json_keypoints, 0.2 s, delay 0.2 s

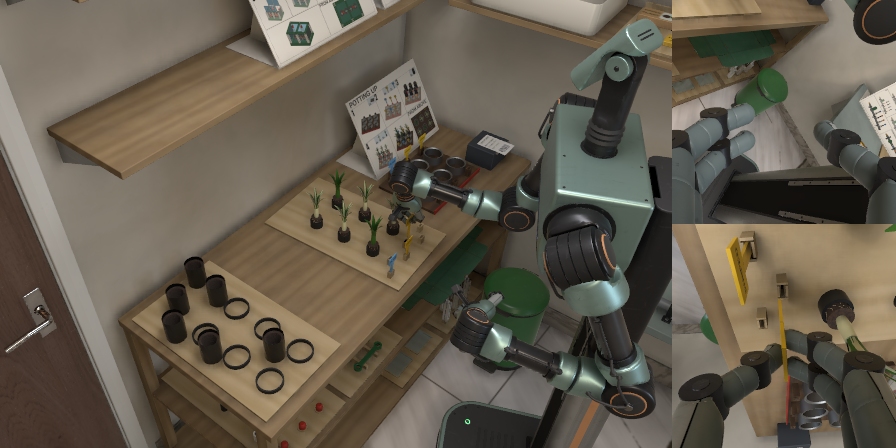R 440 -346 130, -8 -36 -93, 94 -35 5, 0, tips 0 -7 145, 12 7 146, -12 7 146. L 207 52 254, -8 -84 -53, -73 -31 60, 44, tips 0 31 145, 12 -30 147, -12 -30 147. Base. Camera 280 1110 1409, 19 -72 -67, -97 -26 0
{"right": {"points": [450.0, -302.5, 241.3, 430.7, -342.2, 129.3, 449.4, -349.1, 130.3], "thumb": [0.0, -6.9, 144.6], "index": [11.5, 6.6, 146.4], "middle": [-11.5, 7.1, 145.9]}, "left": {"points": [216.6, 153.1, 317.6, 183.8, 41.8, 273.3, 230.9, 61.8, 234.6], "thumb": [0.0, 31.4, 145.5], "index": [11.5, -29.9, 146.5], "middle": [-11.5, -29.9, 146.5]}, "base": [0.0, 0.0, 0.000]}

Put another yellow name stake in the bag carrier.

{"right": {"points": [426.6, -353.8, 266.0, 407.4, -393.6, 153.9, 426.2, -400.4, 154.9], "thumb": [0.0, 17.6, 129.4], "index": [11.5, -12.8, 136.0], "middle": [-11.5, -12.1, 136.5]}, "left": {"points": [216.6, 152.9, 317.8, 183.7, 41.7, 273.4, 231.1, 61.9, 234.4], "thumb": [0.0, 31.1, 145.8], "index": [11.5, -31.0, 146.7], "middle": [-11.5, -31.0, 146.7]}}
